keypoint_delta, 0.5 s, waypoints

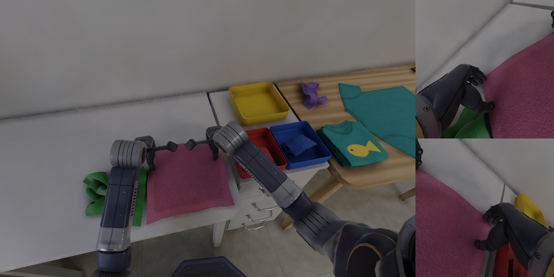R 19 594 422, -1 100 2, -21 -2 98, 58, tips 15 10 125, 21 82 125, 4 83 125, -12 83 121, -28 85 110. L -198 594 381, 0 100 2, 21 2 -98, 58, tips 15 -10 124, 21 -83 125, 4 -83 126, -13 -83 122, -27 -84 110. Base. Head -6 52. Camera 1371, 0 78 62, 100 0 0

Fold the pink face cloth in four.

R502504493492500534506501467t501525496i500481498m500486499r500485500l500485500 L501504494495499522505500477t500488500i500511500m500511500r500511500l500510500 B500500500
